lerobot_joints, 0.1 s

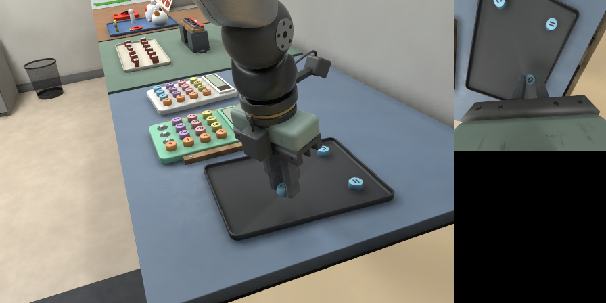R joints -44 45 -9 99 8 27 8, 499 339 44, 15 6 -99, 40 -92 0, 20. Torso joints 519. Camera 312 -73 369, 22 83 -51, 95 -31 -10
{"j1.pos": -43.8, "j2.pos": 44.9, "j3.pos": -8.7, "j4.pos": 99.5, "j5.pos": 8.3, "j6.pos": 27.1, "j7.pos": 7.6, "grip.pos": 18, "t1.pos": 519.2}

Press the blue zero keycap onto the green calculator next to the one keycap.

{"j1.pos": -47.1, "j2.pos": 43.6, "j3.pos": -9.2, "j4.pos": 97.3, "j5.pos": 7.3, "j6.pos": 30.8, "j7.pos": 9.4, "grip.pos": 0, "t1.pos": 519.1}
